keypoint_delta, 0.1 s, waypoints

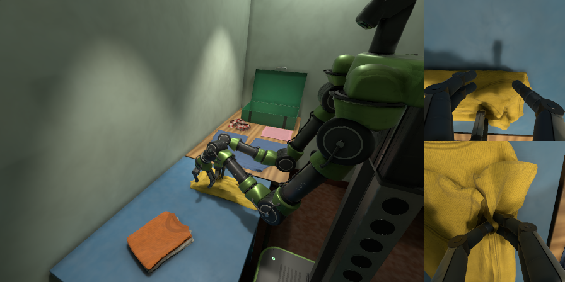R 63 721 936, 6 99 13, 43 -14 89, 0, tips 0 -7 145, 12 5 147, -12 6 147. L -28 661 811, 0 100 0, -89 0 46, 62, tips 0 40 146, 12 -39 147, -12 -39 146. Base. Camera 742, 1 46 89, 100 -2 0

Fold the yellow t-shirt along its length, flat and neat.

R502484504500500500500500500t500528482i500477488m500477487 L500499500496501502503501497i500500500 B500500500
